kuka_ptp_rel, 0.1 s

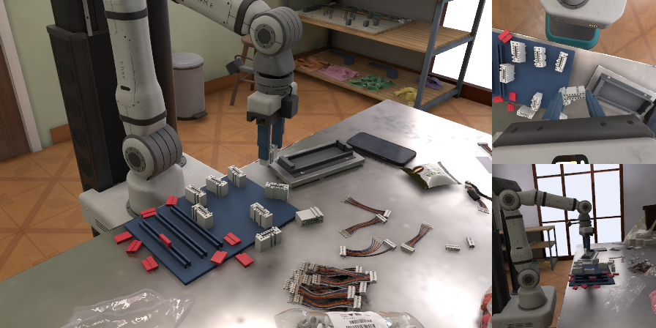R joints -10 -11 116 0 75 -4, 386 53 843, 0 -1 -100, -23 97 -1, 43. Torso joints 158. Camera 871 -530 1271, -58 62 -52, 72 69 1

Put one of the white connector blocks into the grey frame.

PTP_REL {A1 -2.08, A2 0.45, A3 -0.42, A4 0.10, A5 -0.13, A6 -7.61}
GRIP(33.6)
